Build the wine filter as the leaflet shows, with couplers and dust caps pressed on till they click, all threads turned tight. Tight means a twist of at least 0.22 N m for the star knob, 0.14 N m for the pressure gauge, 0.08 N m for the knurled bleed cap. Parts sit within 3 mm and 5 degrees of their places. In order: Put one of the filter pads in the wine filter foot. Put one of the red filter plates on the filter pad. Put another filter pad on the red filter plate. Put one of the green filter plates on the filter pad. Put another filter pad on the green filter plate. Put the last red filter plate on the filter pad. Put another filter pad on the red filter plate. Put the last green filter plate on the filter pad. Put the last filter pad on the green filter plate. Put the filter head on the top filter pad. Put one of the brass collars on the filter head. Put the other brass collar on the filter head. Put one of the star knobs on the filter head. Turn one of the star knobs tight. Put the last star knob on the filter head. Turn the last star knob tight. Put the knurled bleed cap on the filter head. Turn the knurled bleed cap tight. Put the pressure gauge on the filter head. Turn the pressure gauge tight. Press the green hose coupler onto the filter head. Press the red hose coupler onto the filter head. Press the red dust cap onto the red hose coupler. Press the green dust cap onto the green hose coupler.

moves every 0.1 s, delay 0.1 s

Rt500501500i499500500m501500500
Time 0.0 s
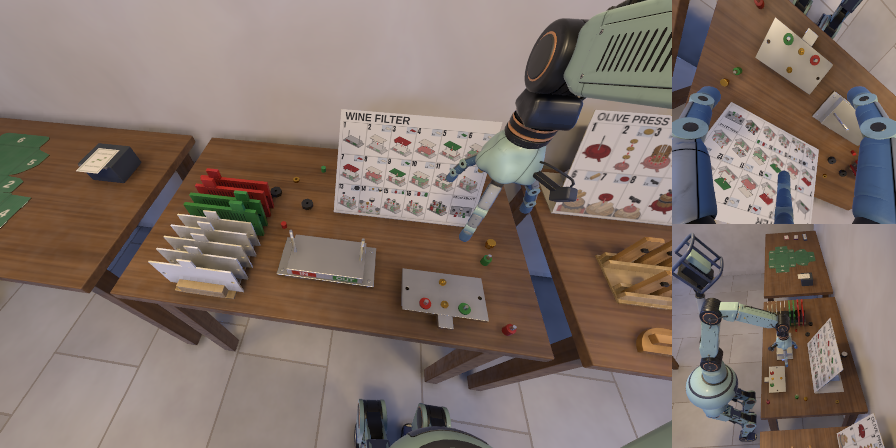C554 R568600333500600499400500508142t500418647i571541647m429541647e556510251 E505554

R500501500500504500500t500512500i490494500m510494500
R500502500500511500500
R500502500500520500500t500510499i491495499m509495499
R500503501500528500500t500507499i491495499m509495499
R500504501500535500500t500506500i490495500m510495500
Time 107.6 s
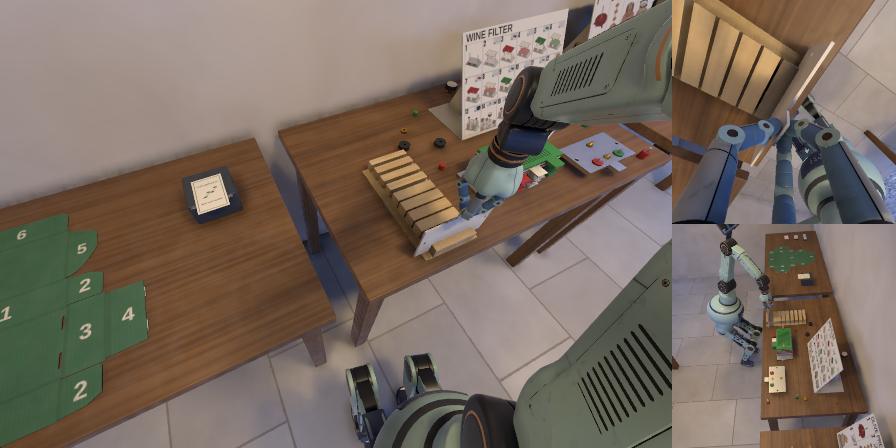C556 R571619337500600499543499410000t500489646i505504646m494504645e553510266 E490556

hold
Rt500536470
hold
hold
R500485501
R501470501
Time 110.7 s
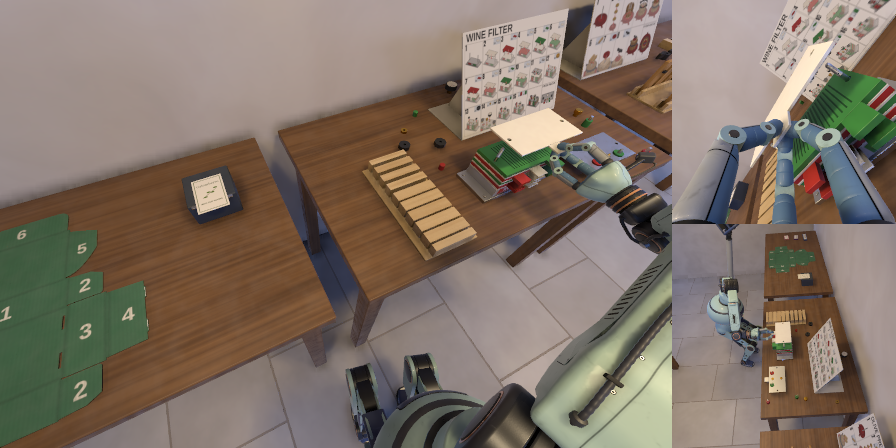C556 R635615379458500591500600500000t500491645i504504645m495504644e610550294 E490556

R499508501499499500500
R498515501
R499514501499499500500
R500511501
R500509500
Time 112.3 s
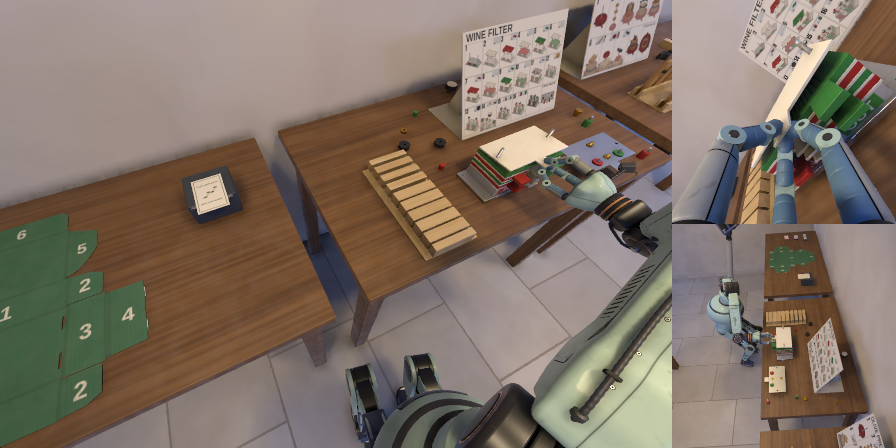C556 R635627379457511590504599490000t500491645i504504645m495504644e612554295 E490556

hold
hold
Rt500520487i476485479m524485480
Rt500501500i499500500m501500500
Rt500498500i502501500m499501500
Rt500497500i502501500m497501500
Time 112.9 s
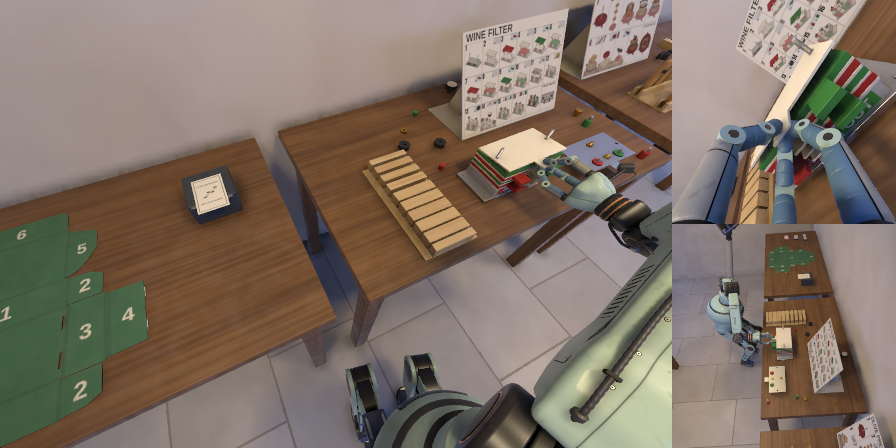C556 R635627379457511590504599489000t500490646i505505646m495505645e612554296 E490556

Rt500498499
R500500500
hold
hold
R501501497
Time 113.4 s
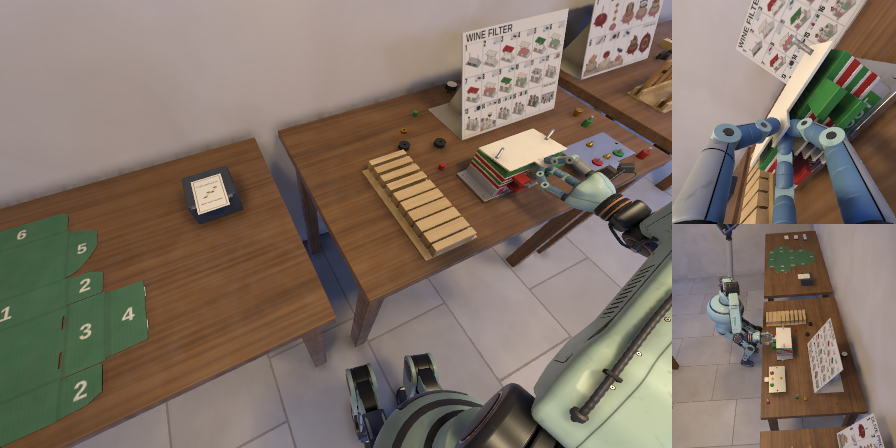C556 R635627379457511590504599489006t500487645i507506646m492506645e612554295 E490556

R503502492
R505503489500500499500
R506503488
R506502487
R508500484t500502500
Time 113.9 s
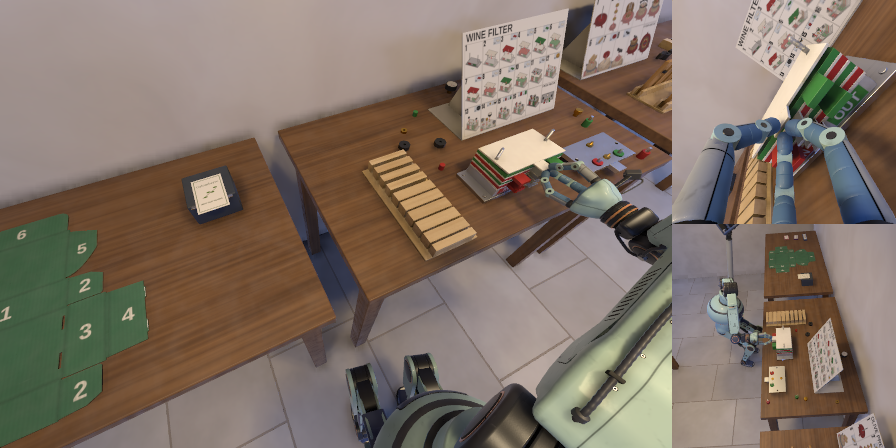C556 R637628374457512590505599489006t500487645i507506646m492506645e614554294 E490556

R507499486t500501500i503501500m499501500
R504499492t500500501i504501500m497501501
Rt500498501i504501500
Ri503501501m497501501
hold
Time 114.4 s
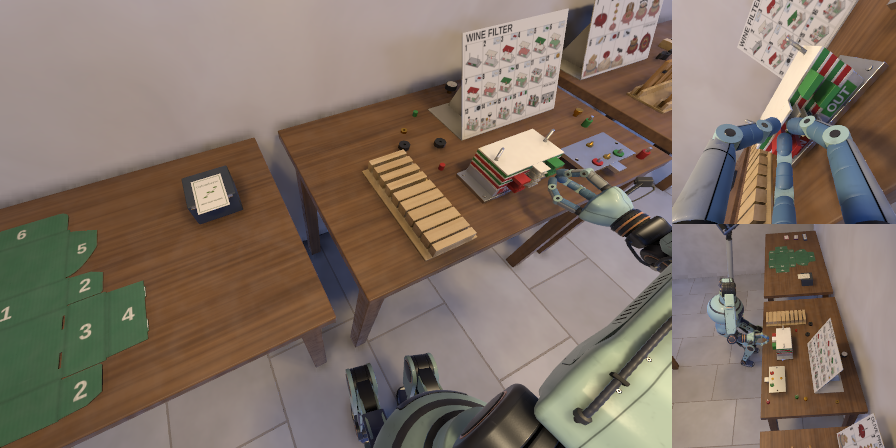C556 R639628369457512590505599489010t500486646i511507646m489507646e616553291 E490556

R500499500
R500494500t500499500i501500500e500494500
R500487501e501487500
R500481501e501481500
R499476501e500477499
R499473500e499475498
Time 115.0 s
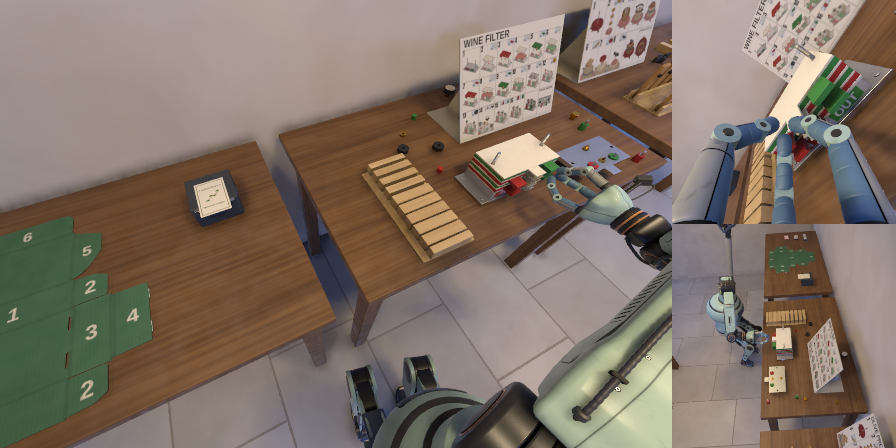C556 R639628370457512590505599490013t500485646i512507647m488507646e616553291 E490556

R500475500e500477499
R500479501e501480500
R500481501501500500500e501481500
R500481500e502480500
R500480500e502479500
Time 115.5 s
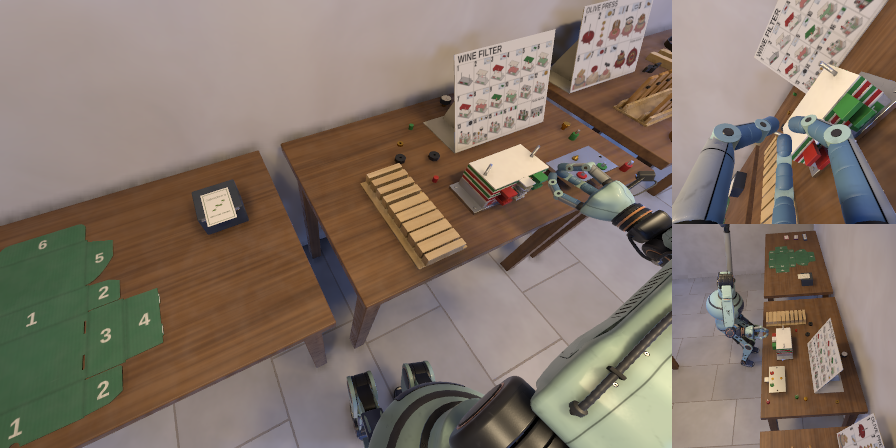C556 R639625371457511590505599490013t500485646i513507647m488507646e615551292 E490556

R500478501e502477500
R500480501e503478500
R500481501e504478500
R500480500e505477500
R500483499e506478500
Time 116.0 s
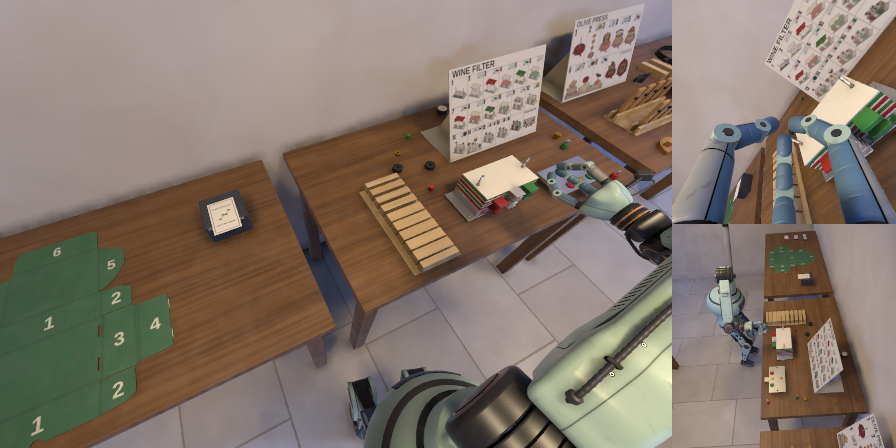C556 R639626372457511590505599490013t500485646i513507647m488507646e616551292 E490556

R500491499e508483500
R501498498499500500500
hold
hold
R500496498
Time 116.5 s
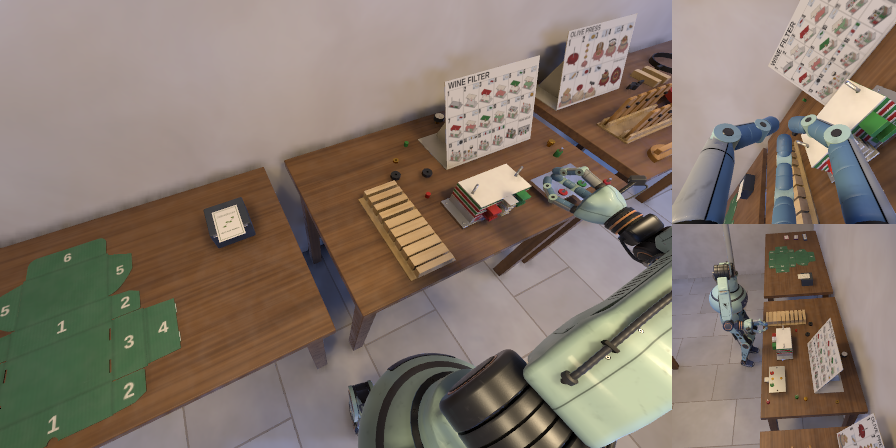C556 R639630371457512590505599489013t500485646i513507647m488507646e620552292 E490556

hold
Rt500497500i503502500m497501500
R497500499500497496500t500485500i513508500m487507500
R494499495500492490500t500474500i523513500m477513500
R490498492500487483500t500466500i530517500m469518500
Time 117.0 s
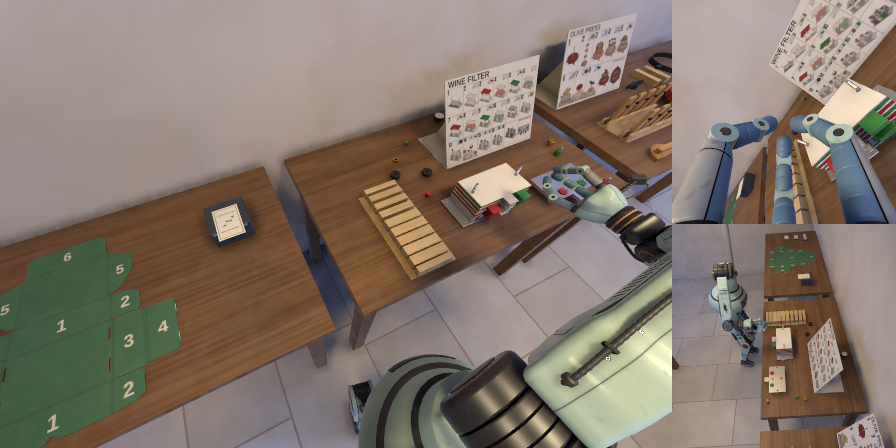C556 R638629371456513589508599490022t500480646i516509646m484509646e619552292 E490556

R485499491500483477500t500464500i533519500m466519500
R482499490501479473500t500463500i534520500m466520500
R482499490502476473500t500471500i528516499m472516499
R482499489503475473500
R482499489504474473500t500493499m493504499
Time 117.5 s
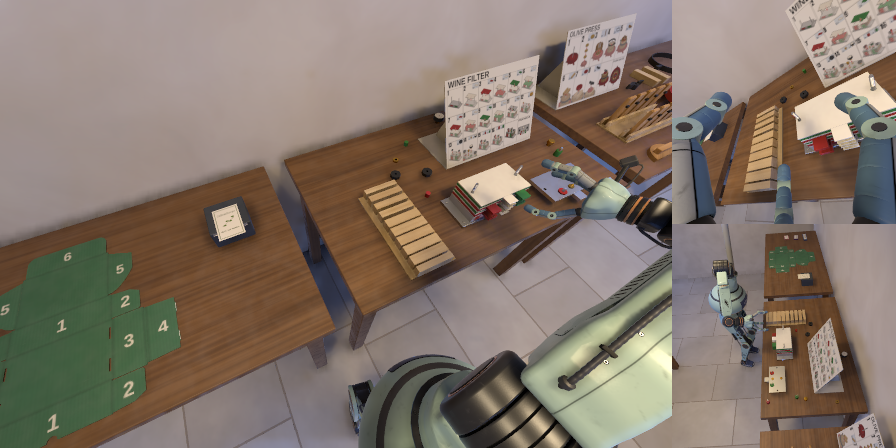C556 R630630366438534571550587502132t500425647i564537648m436537648e615546292 E490556

R482499490505473475500
R482499490506472476500
R481500490507472477500
R481500490507472477500
R482499490508471479500
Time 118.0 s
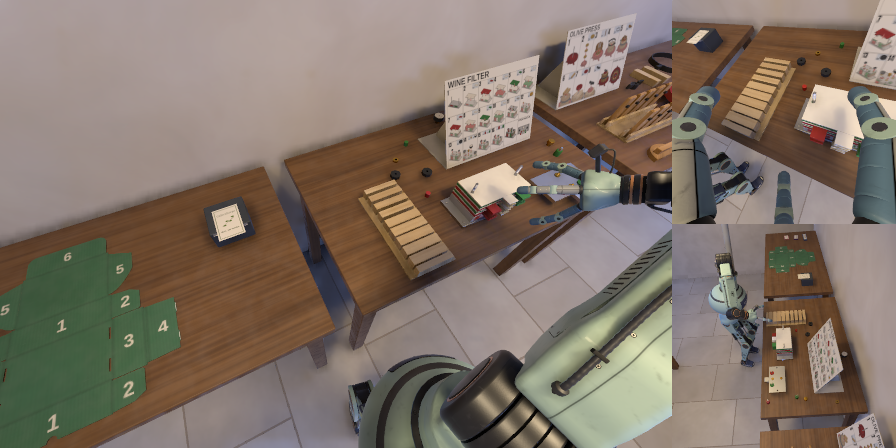C556 R619630359432560542573552544142t500418646i571541646m429541646e606538294 E490556

R482499490508469480500
R481500490508469481500
R482500491508470482500
R482499490508468483500
R481499490508467483500
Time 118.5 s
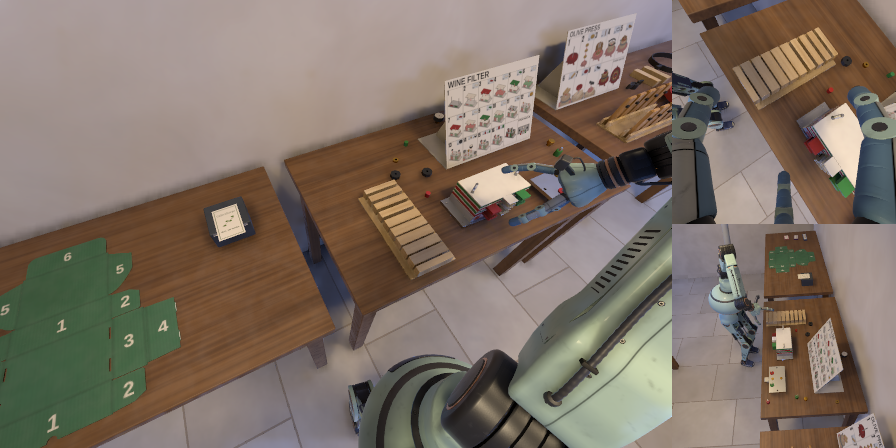C556 R609631352442580517548516586142t500418646i571541646m429541646e593530294 E490556

R481500490509467484500
R482500490508468486500
R482500490507467486500
R482500491507466486500
R481500490507466486500
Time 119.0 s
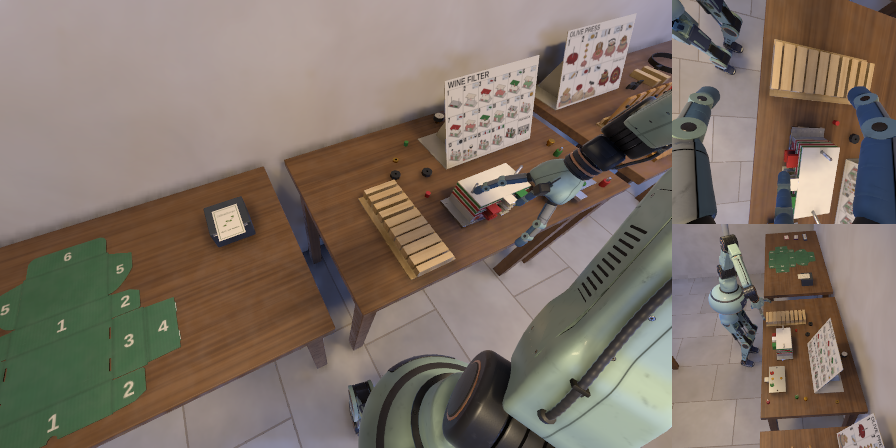C556 R600632346463593501488494599142t500418646i571541646m429541646e579521291 E490556

R481500490507467487500
R482500489506466488500
R483500490505467489500
R484500491504470490500
R487500492503475491500
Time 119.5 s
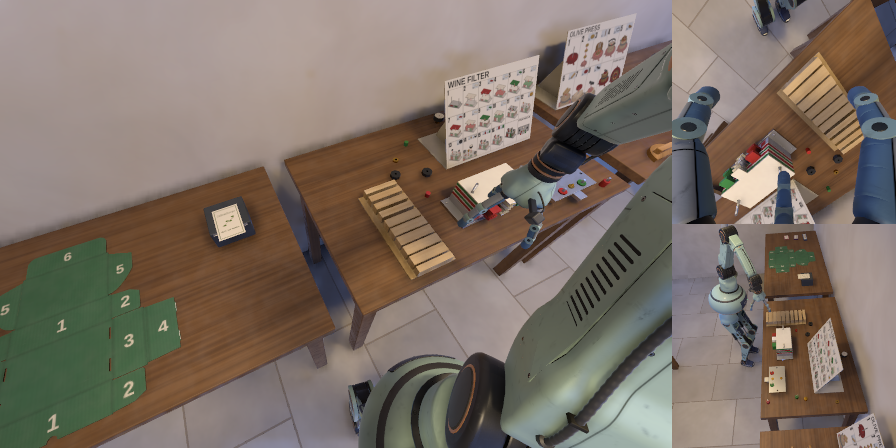C556 R591632340487599497429493570142t500418646i571541646m429541646e566514283 E490556

R490500494503481493500
R493500496502486495500
R496500497501492497500
R499500499500497499500
hold
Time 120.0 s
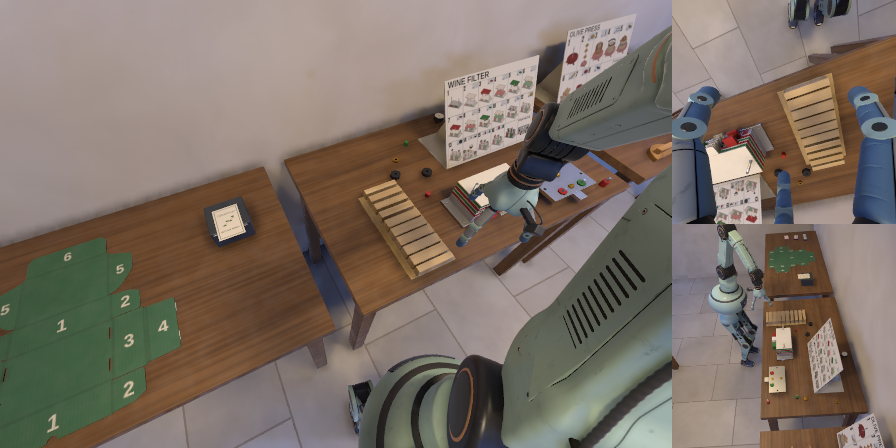C556 R586632337500600500409500542142t500418646i571541646m429541646e560511278 E490556

hold
hold
Rt500498499i502501499m498501499
Rt500489495i510506495m490506495
Rt500480487i518511488m482510488
Rt500478483i521512484m479512484
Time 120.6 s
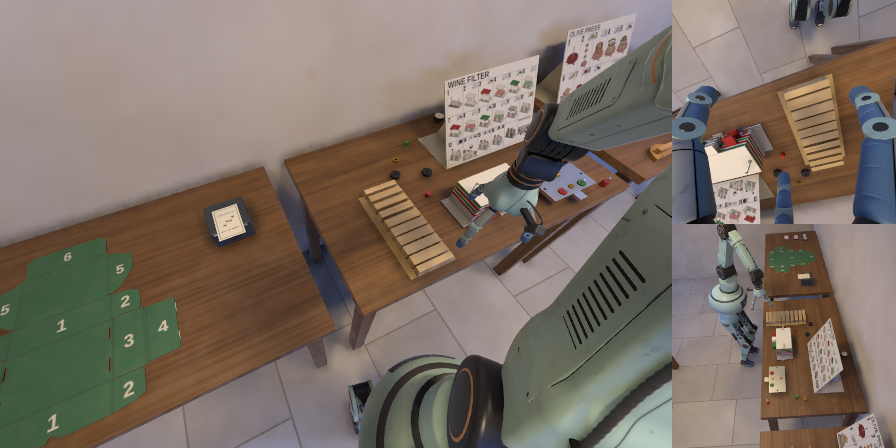C556 R586632337500600500409500542142t500414645i574543645m426543645e560511278 E490556

Rt500484486i516509487m484509487
Ri509505492
hold
hold
Rm500500499
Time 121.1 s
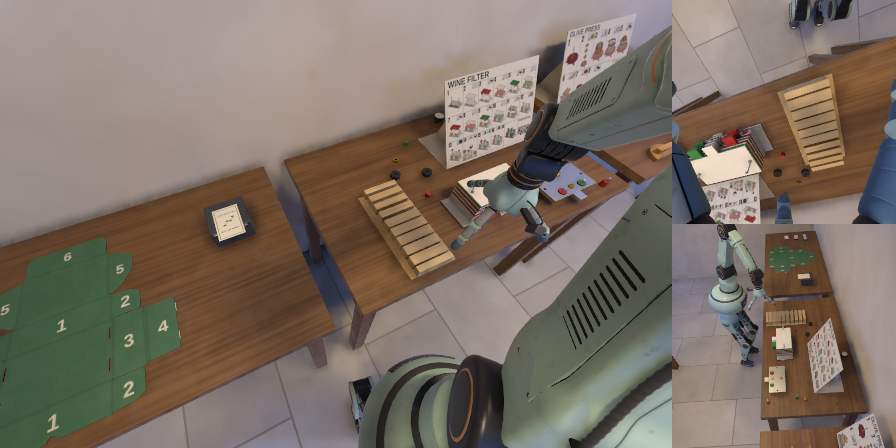C556 R586632337500600500409500542142t500391627i596555629m404555629e560511278 E490556

B500497501
B501491504
B502483507
R502501501 B502476509
B502471511
B503470512
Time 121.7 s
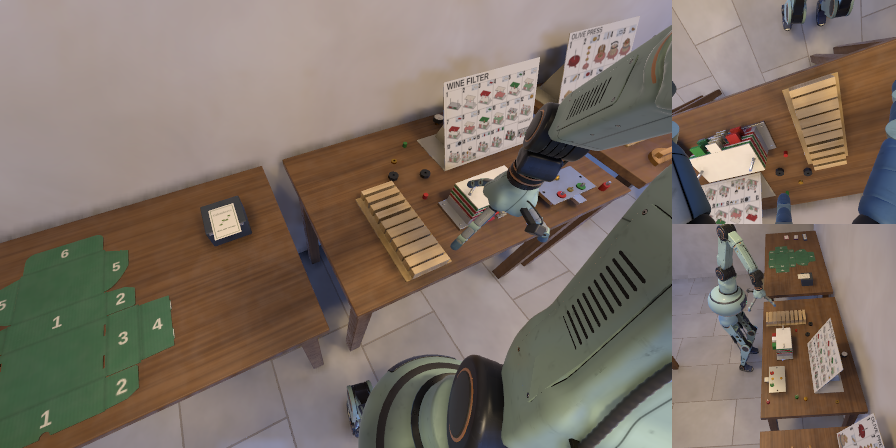C556 R586632337500600500409500542142t500391627i596555629m406554630e561511278 E490556

B503470511
B503473510
B502479509
B501485506
B501493503
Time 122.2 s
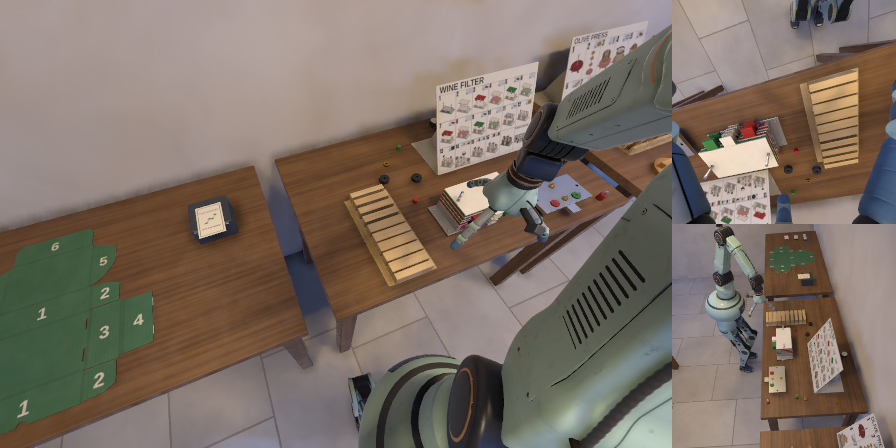C556 R586633337500600500409500542142t500391627i596555629m406554630e560511278 E490556

B501497501
B503496502
B506491504
B509485507
B511480509
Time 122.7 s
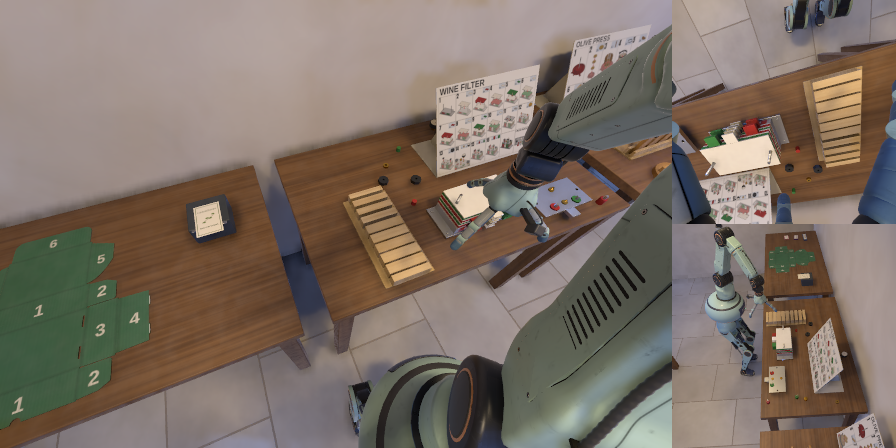C556 R586632337500600500409500542142t500391627i596555629m406554630e561511279 E490556

B513476510
B515474511
B517471513
B519468514
B520465515
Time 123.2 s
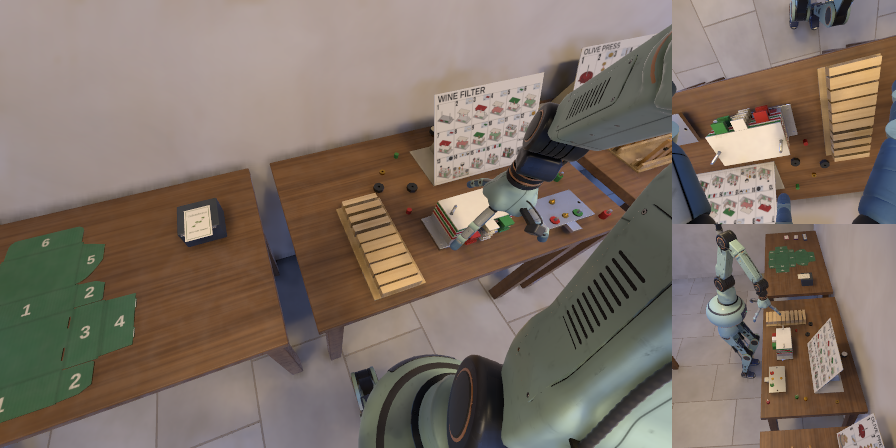C556 R586632337500600500409500542142t500391627i596555629m406554630e561511278 E490556

B521464516
B522463516
B522464516
B521464516
B521465516
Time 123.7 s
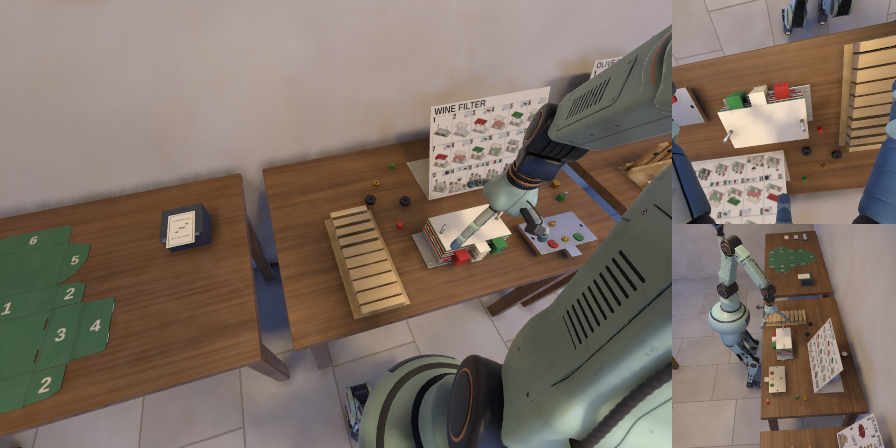C556 R586632337500600500409500542142t500391627i596555629m406554630e560511278 E490556

B520466515
B519467514
B518470513
B516473512
B514476511
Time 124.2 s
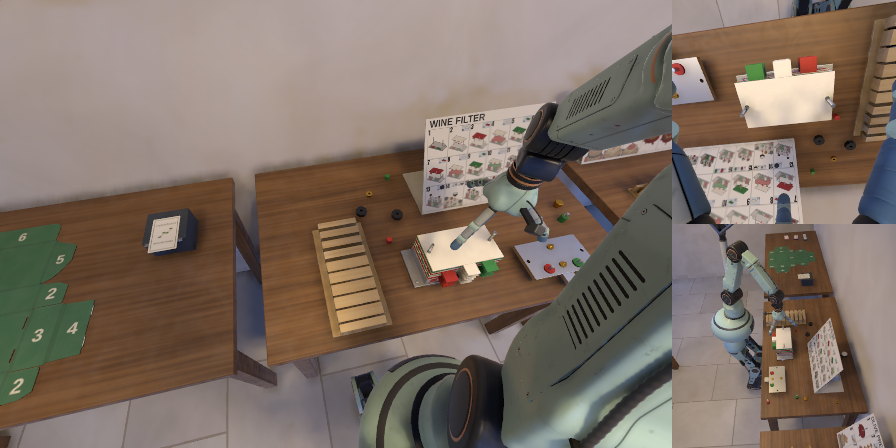C556 R586632337500600500409500542142t500391627i596555629m406554630e560511278 E490556

B511480509
B509484507
B507489505
B504494503
hold
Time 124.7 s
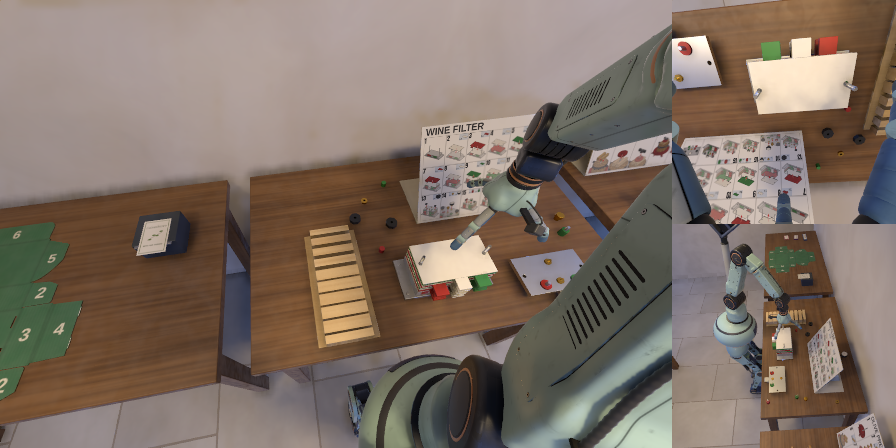C556 R586632337500600500409500542142t500391627i596555629m406554630e560511278 E490556

hold
hold
hold
hold
R490505493500501500500
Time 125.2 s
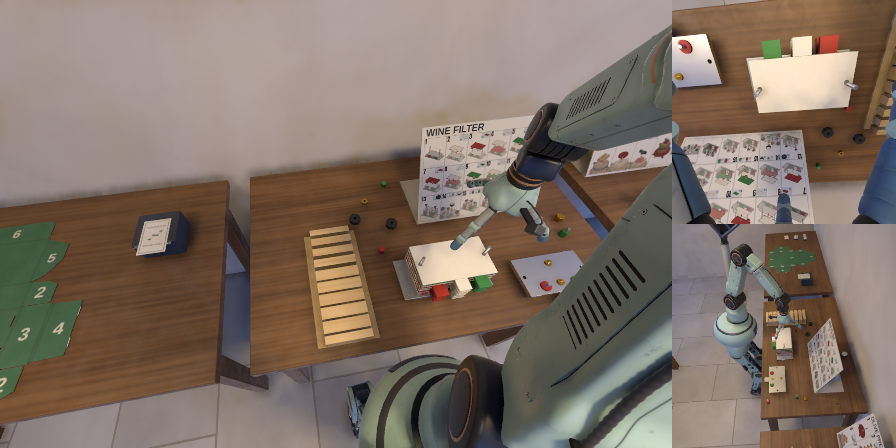C556 R586632337500600500409500542142t500391627i596555629m406554630e560511278 E490556

R478509484500502500500
R471511479500503500500
R469511478500504500500
R473510482500503500500
R480507487500502501500
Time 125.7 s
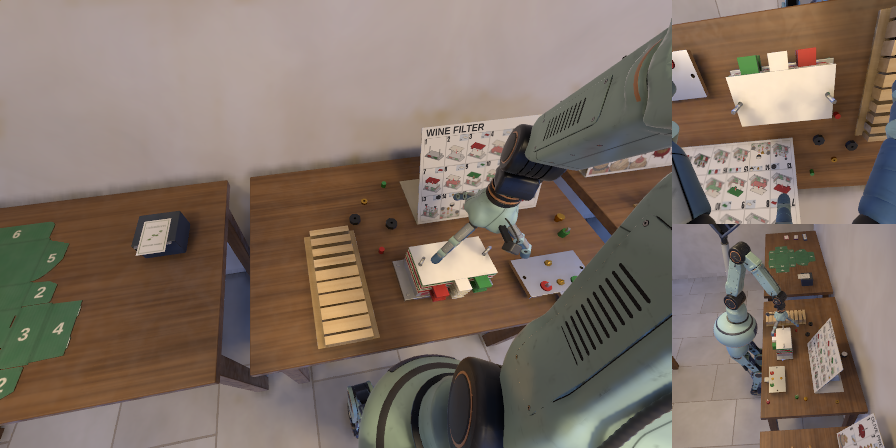C556 R575637329500600500411500546142t500391627i596555629m406554630e557509274 E490556

R489504493500501501500
hold
hold
hold
R517504500t500512510i488493508m511494508
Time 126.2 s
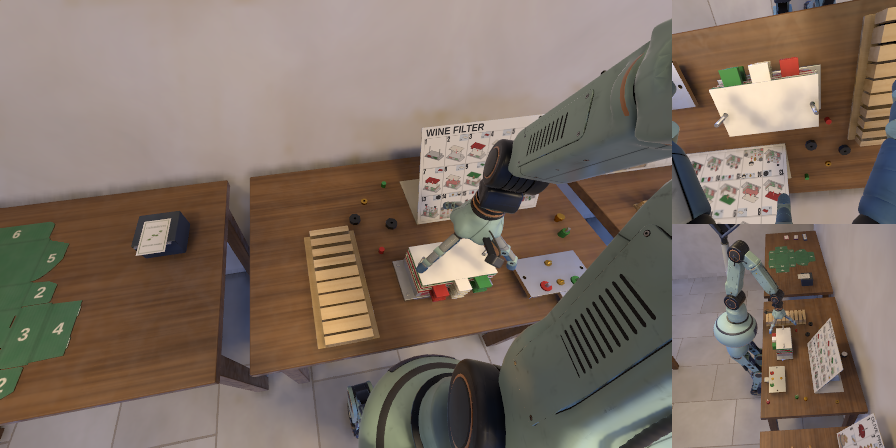C556 R569639325500600500412500547142t500391627i596555629m406554630e555509272 E490556

R534509499
R545513499t500512510i490494507m511494508
R549514498t500505504i497498502m502499501
R550515498500499499500t500503501i495497503m506497503
R550515498t500512505i483490509m518489509
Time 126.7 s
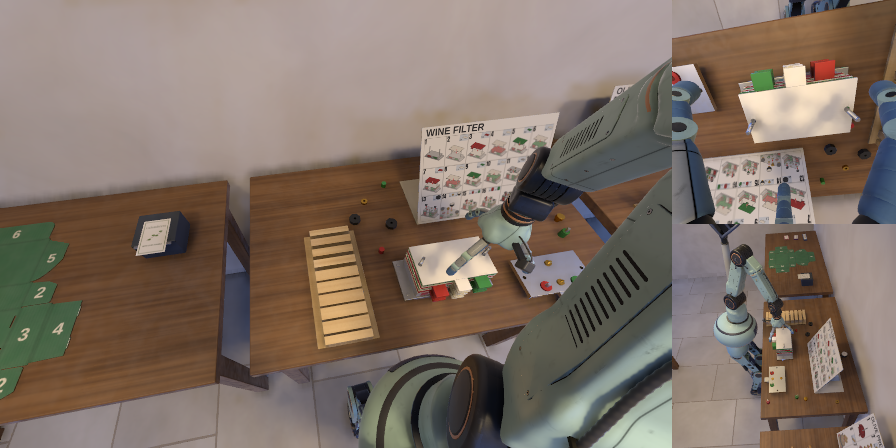C556 R587644325499600500412499547142t500404638i584548637m417548638e563512279 E490556

R550516498t500504502i496498503m505497503
R550518498t500511505i487493506m513493506
R549518499t500497500i504503499m494503498
R549519499t500494497i507504496m491505496
R548520500t500492496
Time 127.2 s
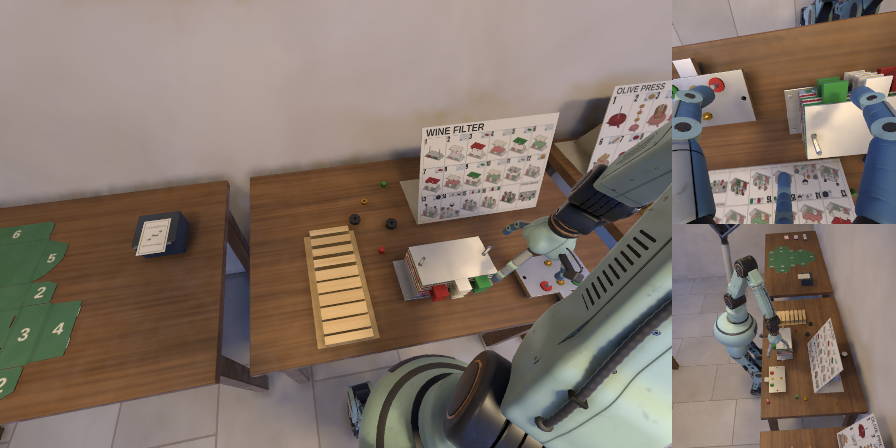C556 R614653324499600500411499546142t500414643i572542644m429541644e580519288 E490556

R547521501m495503497
R545522501i502501499
R541523501500501499500
R533520502
R523515502
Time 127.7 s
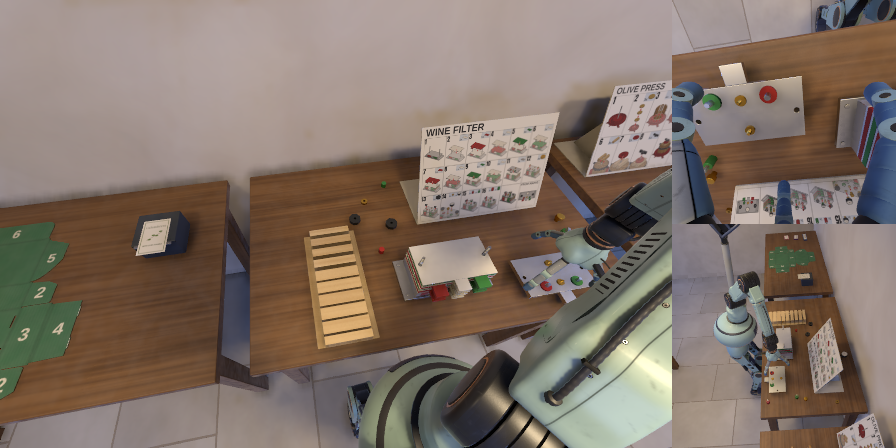C556 R639665325499600500412499547142t500406639i581547639m419547640e598532294 E490556

R512508501
hold
R500500500
hold
hold
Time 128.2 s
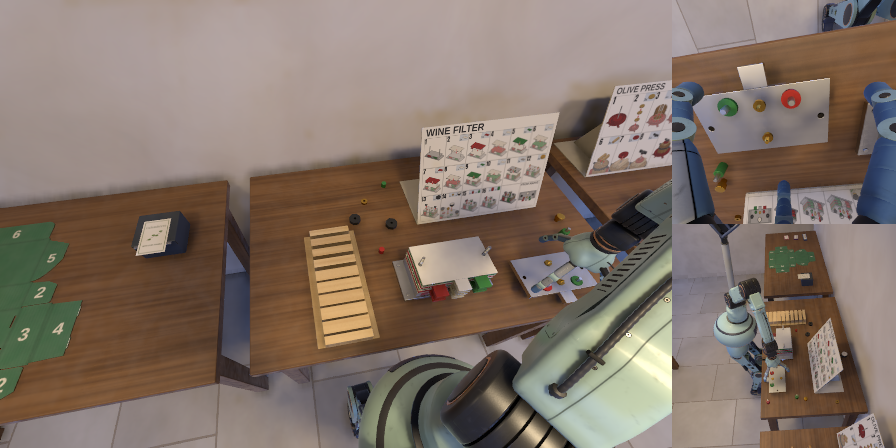C556 R646669325500600500412500547142t500406639i581547639m419547640e603537295 E490556

R499510500
R498519500499500500500
R498522500
R499521500
R500519500
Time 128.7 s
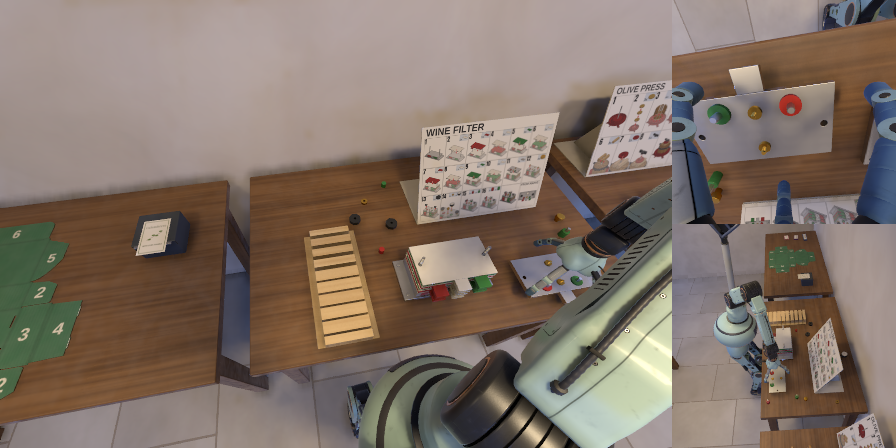C556 R645676325500600499412500547142t500406639i581547639m419547640e605541297 E490556

R500517500
R500510500
hold
hold
Rt500506504i495497504m506497504
Rt500512507i490494507m511494507
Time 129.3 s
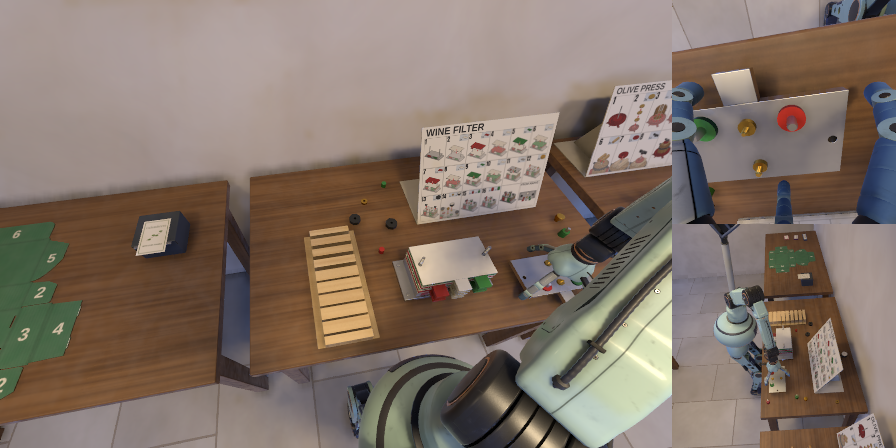C556 R645683325500600499412500547142t500406639i581547639m419547640e608545300 E490556

Ri489494506m511494506
Rt500509504i489494504m510494504
Rt500506502i491495502m508495502
Rt500505501i488493501m512493501
Rt500505500m507496500
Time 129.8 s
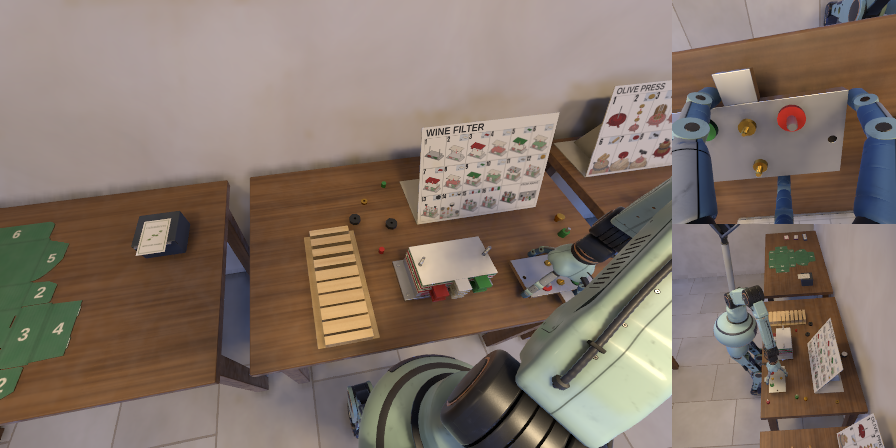C556 R645682325500600499412500547140t500421647i567539646m433539647e608545300 E490556

R500500500t500501500i499499501m501499501
Rt500507503i485491504m515491504
Rt500520506i469482504m532481504
Rt500530505i457475500m543475500
Rt500530504
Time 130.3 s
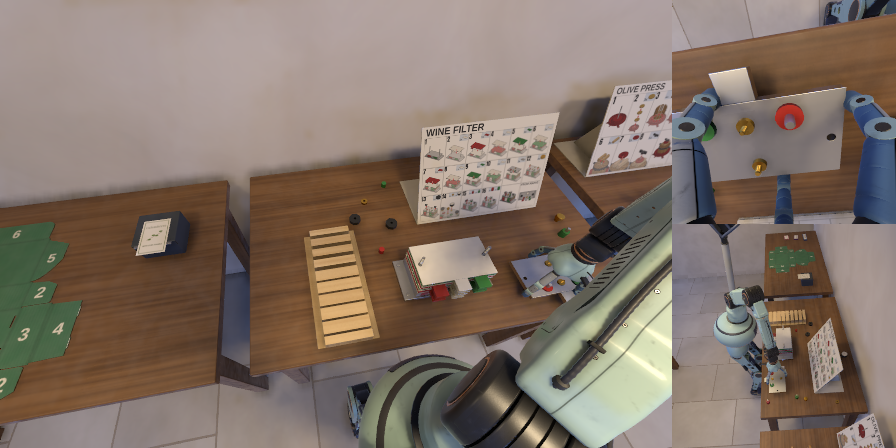C556 R645682325500600499412500547133t500422648i563536647m437536647e608545300 E490556

Rt500530504i459476499
hold
Rm541475499
Ri460475499
hold
R500500500
R500495500
R499488500
R497477501
R493467501501502499500i460475499m540474499
R486459502501503499500
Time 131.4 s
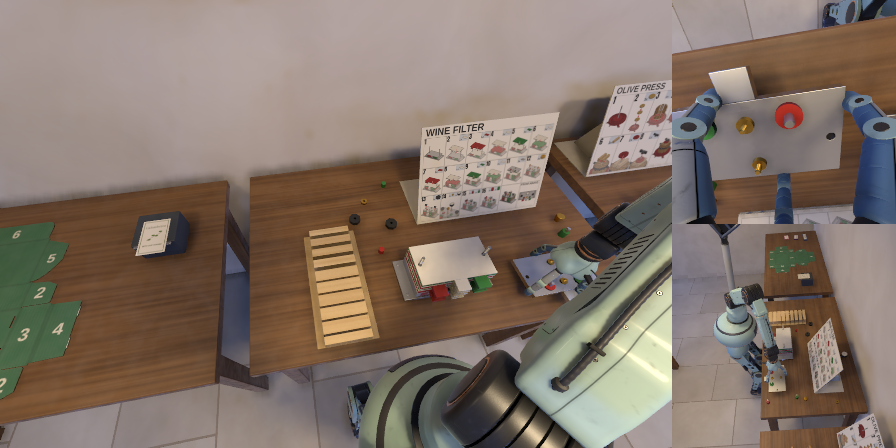C556 R644678325499600499412500547132t500423648i563536647m437536648e605542298 E490556

R480456502500504500500
R474457502500505500500
R470462502500506500500
R466465502501506500500
R463469502501505500500
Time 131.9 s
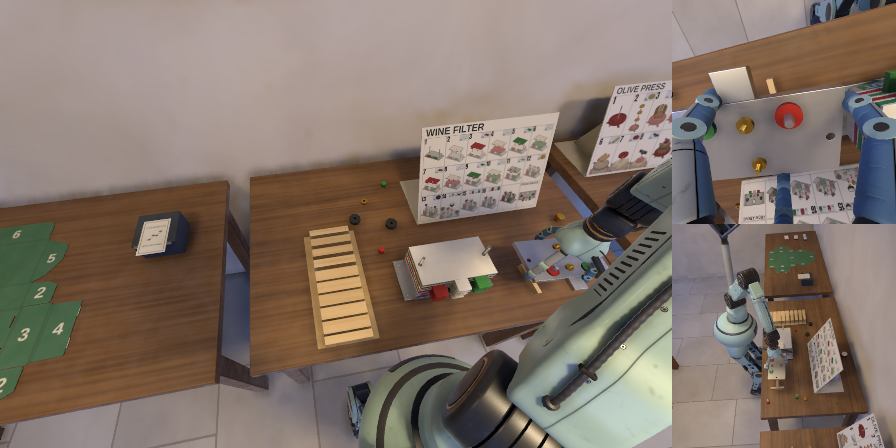C556 R633657326499600499416499555132t500423648i562536647m437536648e591526291 E490556

R460475501500503500500i461474499m539474499
R457479500500502500500
R454485500
R453491499500499499500
R453496499500497499500
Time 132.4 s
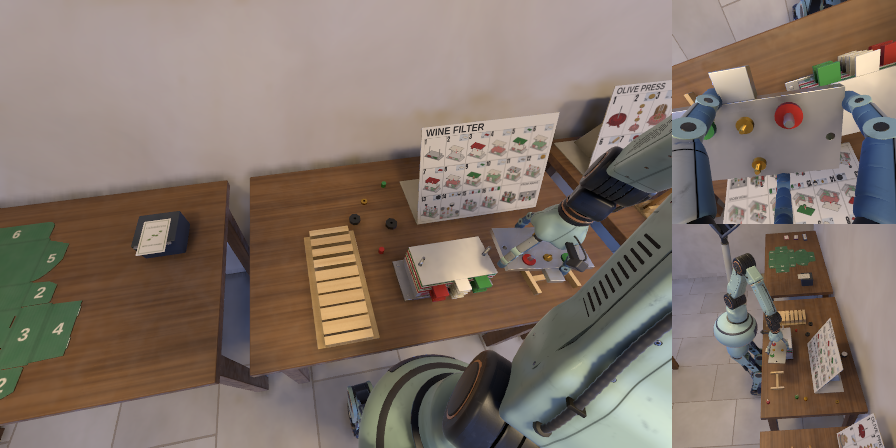C556 R610644326499600500420499560132t500422648i563536647m437536648e574516284 E490556

R452499500500496500500
R453502500500495500500
R453504500500494500500
R455504501500494500500
R460504501500494500500
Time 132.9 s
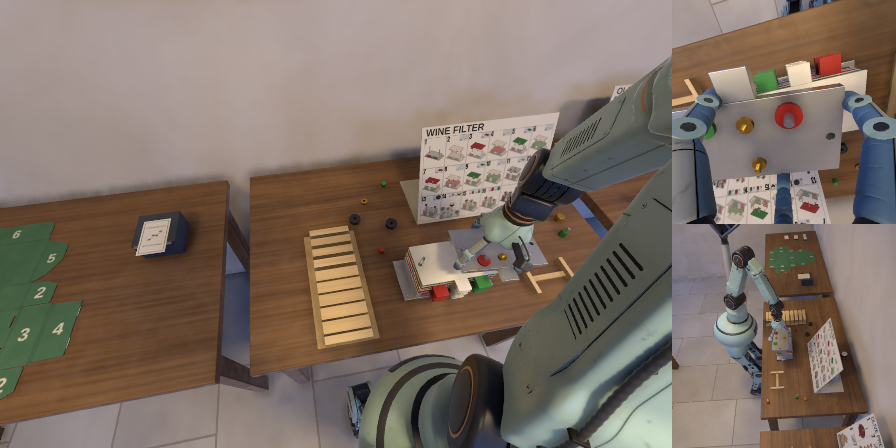C556 R584645326499600499416500554132t500422648i563536647m437536648e562512280 E490556

R468505501500495500500i462473499m539473499
R477505501500497500500
R488502501
R497499500501499500500
hold
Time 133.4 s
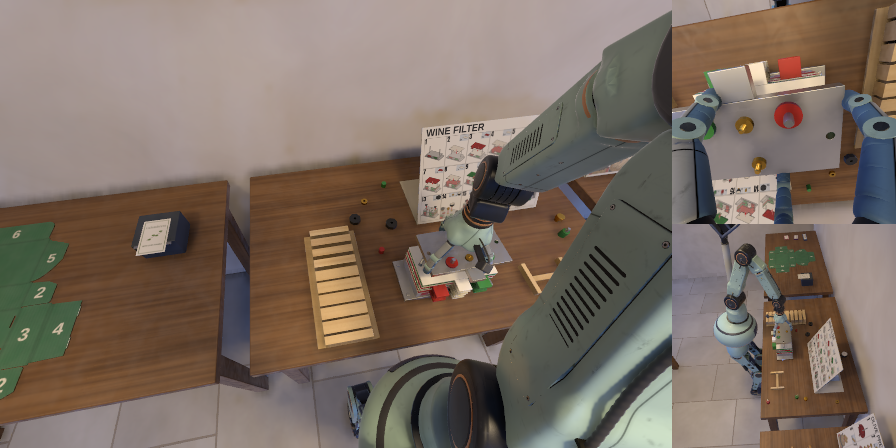C556 R569648326499600498412500547132t500422647i563535647m437535648e557512282 E490556

Rm537473499
hold
hold
R499503501501501498500
R498507502502502497500
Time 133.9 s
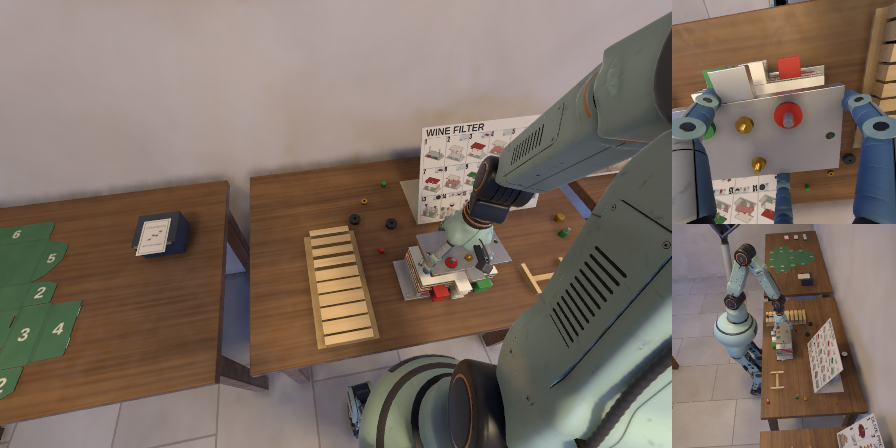C556 R569649327499600499412500547132t500422647i563535647m437535648e557512282 E490556

R498508502501502498500
R499507501
R500506500501500499500
R500505500
R500502500
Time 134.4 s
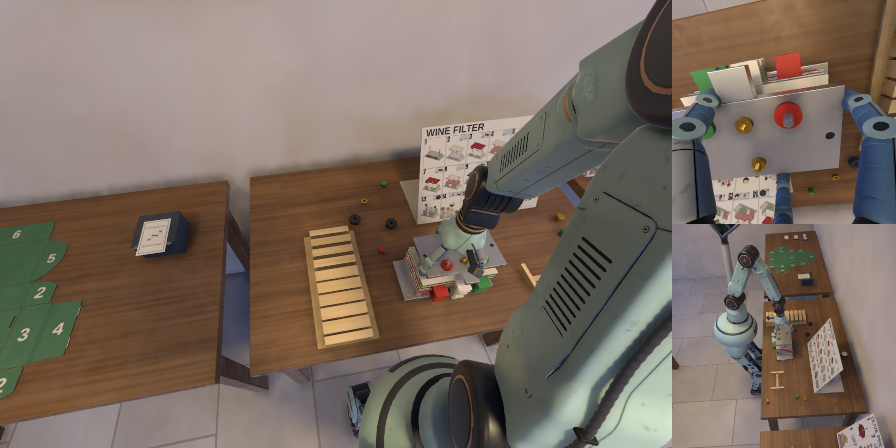C556 R568654327501600500413500549132t500422647i563535647m437535648e557514286 E490556

Ri462474499m536472499
hold
hold
R500504500
R500511500
R500513500
